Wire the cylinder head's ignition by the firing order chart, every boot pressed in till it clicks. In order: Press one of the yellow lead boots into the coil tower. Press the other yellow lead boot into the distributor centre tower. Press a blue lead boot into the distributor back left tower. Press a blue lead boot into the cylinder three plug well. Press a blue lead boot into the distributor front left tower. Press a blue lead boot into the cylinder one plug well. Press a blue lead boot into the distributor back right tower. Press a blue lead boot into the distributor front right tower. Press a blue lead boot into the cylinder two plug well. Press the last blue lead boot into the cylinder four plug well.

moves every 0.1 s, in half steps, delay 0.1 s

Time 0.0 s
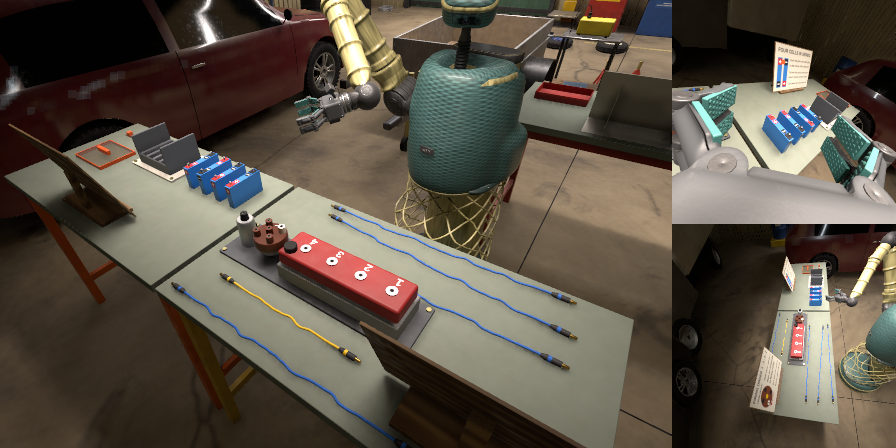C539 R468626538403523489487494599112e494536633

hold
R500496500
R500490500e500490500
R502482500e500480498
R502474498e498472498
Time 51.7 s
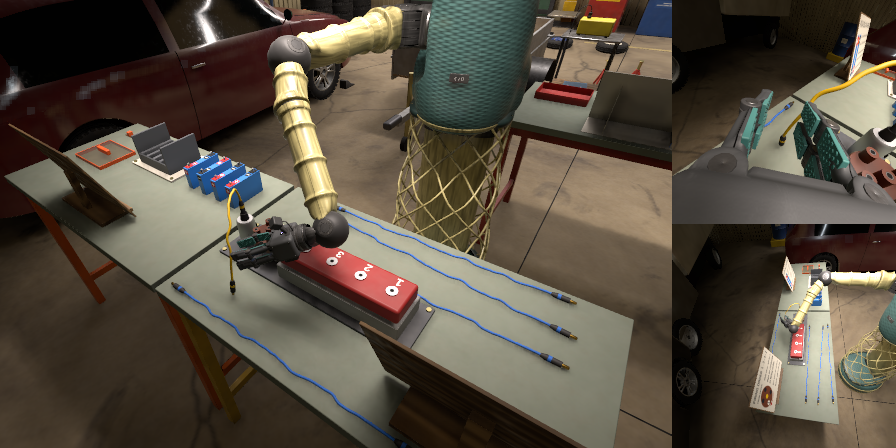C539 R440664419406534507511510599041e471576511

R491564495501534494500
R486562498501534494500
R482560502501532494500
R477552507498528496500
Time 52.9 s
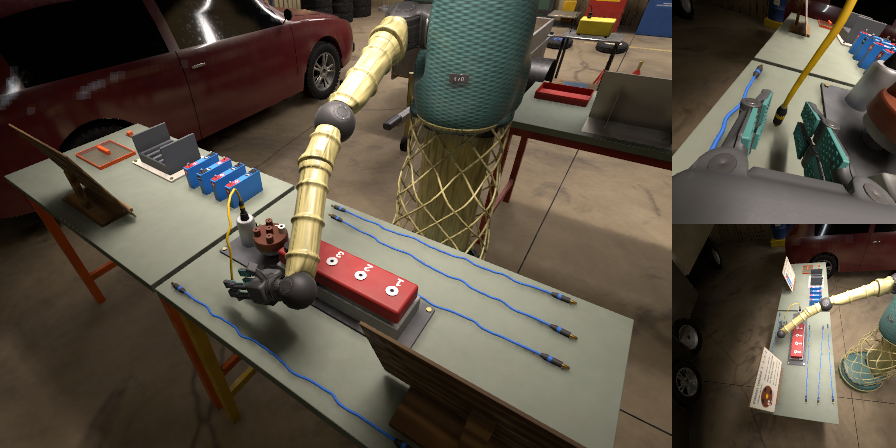C539 R431691421423541549556507583041e498613498

R498502502500500500495
R494504503500500500491
R489506505
R485506506
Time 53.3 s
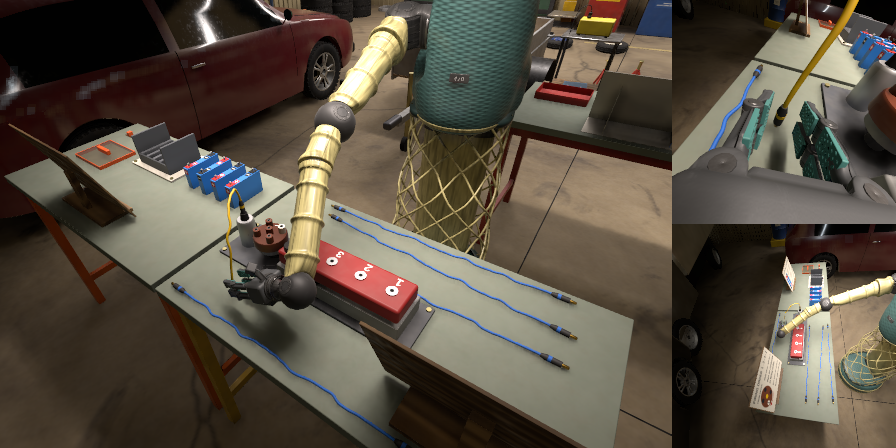C539 R430691421423541549556506583032e498614498

R485506508498500502500
R485506508
R485506508
R487506508
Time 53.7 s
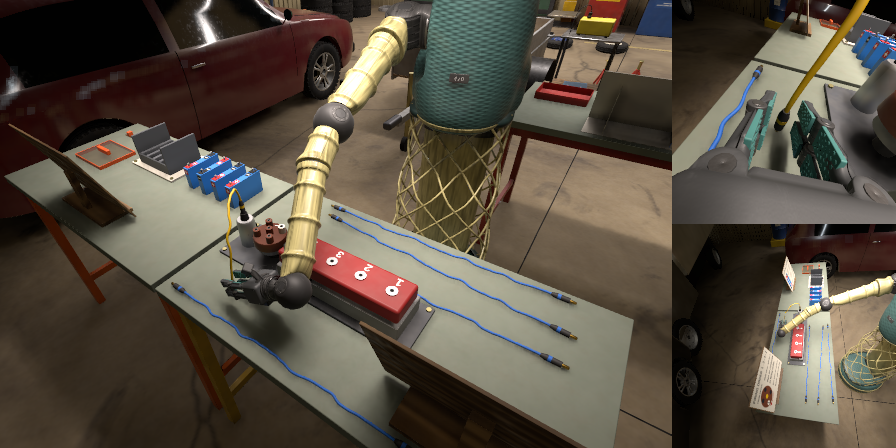C539 R427693422423541549556508583032e497615499

R489504507
R491504505
hold
hold
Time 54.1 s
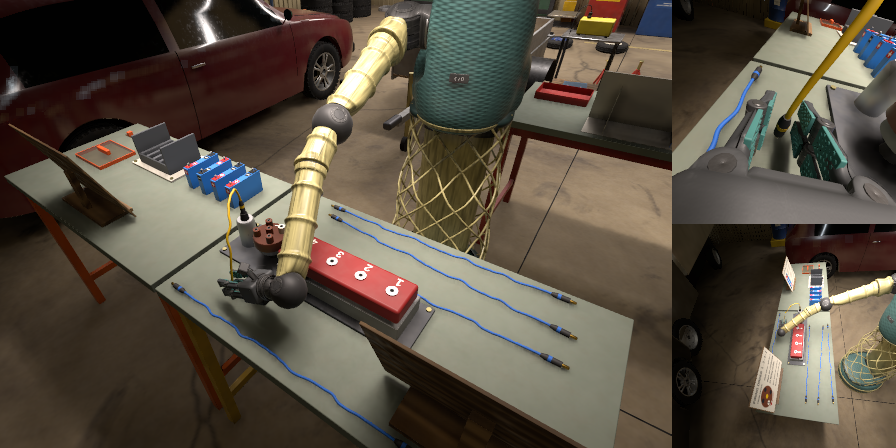C539 R424694424423541549556508583032e496616500

R502498500500500500469
hold
hold
hold
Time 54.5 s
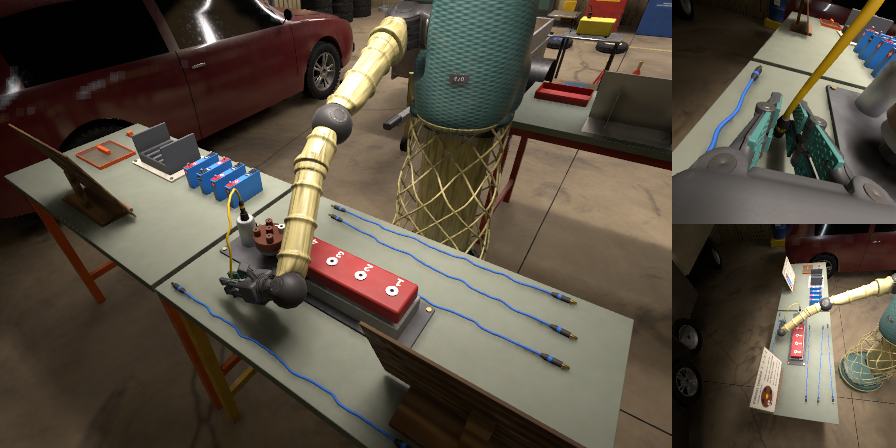C539 R424694424423541549556508583014e496615500

hold
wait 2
R502492500
R502482500
R500472500
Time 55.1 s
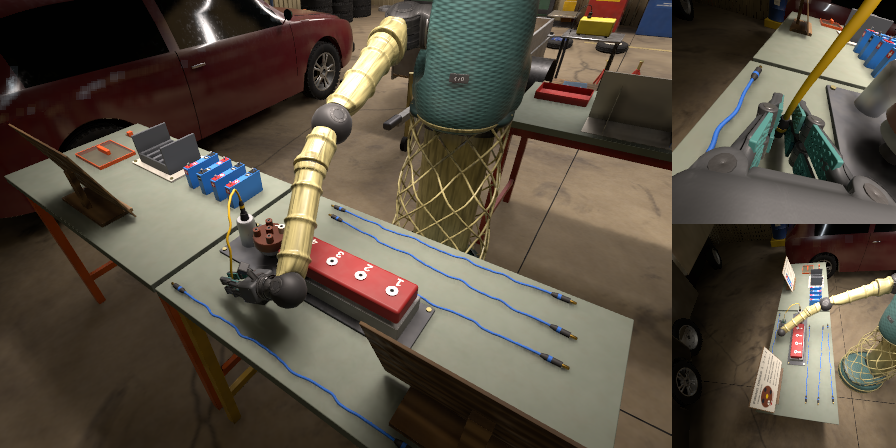C539 R424694424423541549556508583014e495615500

R500468500
R500466502
R500468500
R500480500
